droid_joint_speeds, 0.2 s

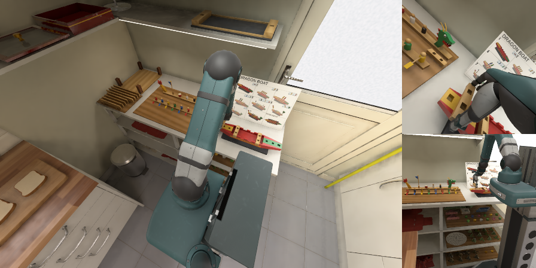R joints 88 38 121 -16 3, 95 -515 931, 3 0 -100, 0 -100 0, 63, tips 16 -5 125, 15 100 125, 7 45 63. Torso joints 730. Base. Head -65 55. Camera -29 107 1671, 24 -52 -82, -91 -42 0

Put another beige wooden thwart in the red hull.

[-0.01, 0.00, 0.00, 0.00, 0.01, 0.50, 0.000, 0.000, 0.000, 0.000, 0.000, 0.000, 0.000, 0.000, 0.000, 0.000, -0.273, 0.000, 0.01, 0.00, 0.00]
